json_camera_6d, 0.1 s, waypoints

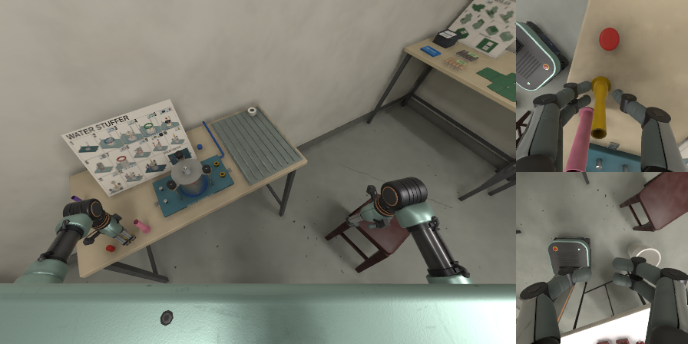R 347 175 699, 0 53 85, 100 -6 4, 26, tips 0 -22 130, 12 21 131, -12 21 131. L -518 245 819, 0 54 84, -76 -54 35, 30, tips 0 24 146, 12 -23 147, -12 -24 147. Base. Head 0 57. Camera 1654, 0 -54 -84
{"right": {"position": [0.347, 0.175, 0.699], "rotation": [-0.072, -0.845, 0.530, 0.997, -0.059, 0.042], "gripper": 0.026, "thumb": [0.000, -0.022, 0.130], "index": [0.012, 0.021, 0.131], "middle": [-0.012, 0.021, 0.131]}, "left": {"position": [-0.518, 0.245, 0.819], "rotation": [-0.647, 0.644, -0.409, -0.763, -0.543, 0.351], "gripper": 0.030, "thumb": [0.000, 0.024, 0.146], "index": [0.012, -0.023, 0.147], "middle": [-0.012, -0.024, 0.147]}, "base": [0.000, 0.000, 0.000], "head": [0.001, 1.001]}

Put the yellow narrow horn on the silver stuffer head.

{"right": {"position": [0.347, 0.176, 0.699], "rotation": [-0.072, -0.845, 0.530, 0.997, -0.059, 0.042], "gripper": 0.026, "thumb": [0.000, -0.022, 0.130], "index": [0.012, 0.021, 0.131], "middle": [-0.012, 0.021, 0.131]}, "left": {"position": [-0.518, 0.248, 0.825], "rotation": [-0.649, 0.642, -0.408, -0.761, -0.547, 0.350], "gripper": 0.030, "thumb": [0.000, 0.024, 0.146], "index": [0.012, -0.023, 0.147], "middle": [-0.012, -0.023, 0.146]}, "base": [0.000, 0.000, 0.000], "head": [-0.008, 1.000]}
